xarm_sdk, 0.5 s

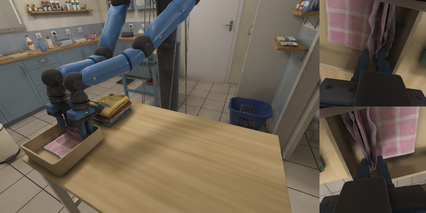R 683 -154 854, 14 0 -99, 99 -1 14, 20. L 683 -20 854, 14 0 -99, -99 1 -14, 20. Base. Camera 976 498 1284, -75 -41 -53, -45 89 -5
right.set_servo_cartesian([683.5, -153.7, 854.0, 172.0, -0.1, 89.7])
right.set_gripper_position(182)
left.set_servo_cartesian([683.2, -19.6, 853.8, -172.1, 0.1, -90.4])
left.set_gripper_position(181)
base.move(0.0, 0.0, 0.0)

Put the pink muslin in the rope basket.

right.set_servo_cartesian([684.9, -154.0, 888.2, 171.1, -0.1, 89.7])
left.set_servo_cartesian([684.7, -20.1, 887.3, -171.4, -0.1, -90.4])
base.move(0.0, -0.2, 0.0)
